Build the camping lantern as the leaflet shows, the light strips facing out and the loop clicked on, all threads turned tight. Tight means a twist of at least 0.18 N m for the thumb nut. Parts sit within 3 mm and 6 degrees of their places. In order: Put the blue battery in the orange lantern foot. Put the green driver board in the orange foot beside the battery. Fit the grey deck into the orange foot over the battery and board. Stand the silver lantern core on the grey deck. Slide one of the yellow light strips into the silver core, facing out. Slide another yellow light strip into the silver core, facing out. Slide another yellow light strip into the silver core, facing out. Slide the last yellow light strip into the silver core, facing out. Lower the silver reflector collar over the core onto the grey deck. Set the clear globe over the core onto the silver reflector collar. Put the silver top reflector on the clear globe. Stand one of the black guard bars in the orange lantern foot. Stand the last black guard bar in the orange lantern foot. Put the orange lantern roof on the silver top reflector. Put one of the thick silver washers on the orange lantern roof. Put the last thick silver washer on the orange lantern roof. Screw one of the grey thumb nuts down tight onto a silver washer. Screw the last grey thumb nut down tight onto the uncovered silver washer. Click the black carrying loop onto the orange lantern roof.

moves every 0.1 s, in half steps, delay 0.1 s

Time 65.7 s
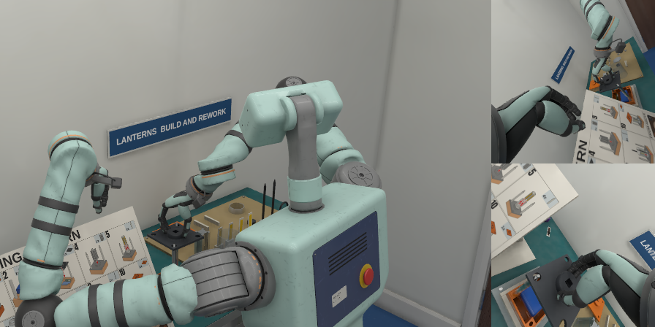C523 R471696613500600500410500544034t514516605i520562605m506563605e538621654 L436656565501599517495517402009t513471605i518450605m504450606e424680500

R501512498503496499500
R503526499
R503536499t501527492
R503540499
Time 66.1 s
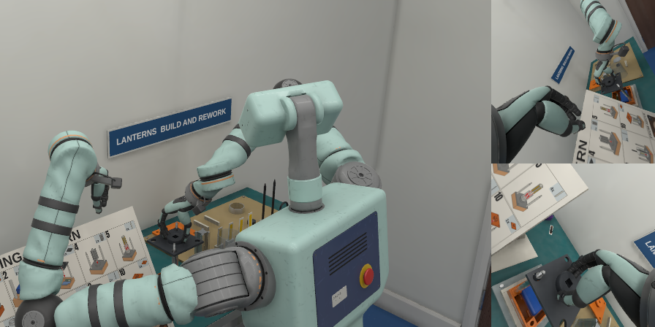C523 R470701613501600501410500543034t514516605i520562605m506563605e535623654 L436656565501599517495517402009t513471605i518450605m504450606e424680500

R503542499
R504542502
R504542500
R503540499
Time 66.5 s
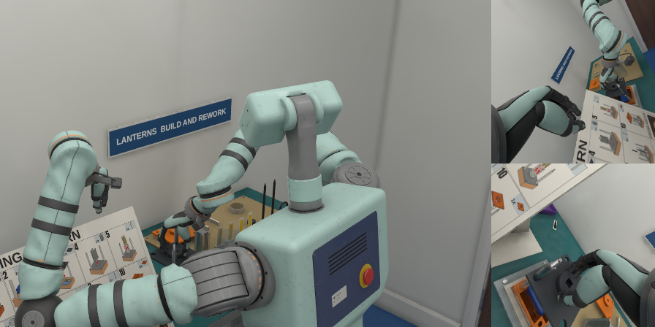C523 R470712613501600501410500543034t513516605i520562605m506563605e531630654 L436656565501599517495517402009t513471605i518450605m504450606e424680500

R503540499
R503540499
R502536501
R502530501
